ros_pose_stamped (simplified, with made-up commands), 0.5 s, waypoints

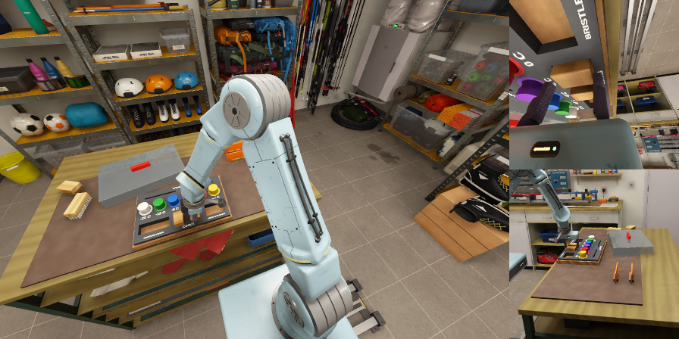R 426 238 66, 0 21 -98, -100 0 0, 62. Base. Camera 16 157 672, 66 -24 -71, -35 -94 0
pose: {position: {x: 0.4263, y: 0.2381, z: 0.0660}, orientation: {x: -0.704, y: 0.702, z: 0.073, w: 0.075}}
gripper: {position: 0.0622}
base: {forward: 0.0000, left: 0.0000, turn_left: 0.000}

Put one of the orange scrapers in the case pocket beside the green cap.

pose: {position: {x: 0.4875, y: 0.1729, z: 0.1060}, orientation: {x: -0.704, y: 0.703, z: 0.073, w: 0.076}}
gripper: {position: 0.0683}
base: {forward: 0.0000, left: 0.0005, turn_left: 0.000}
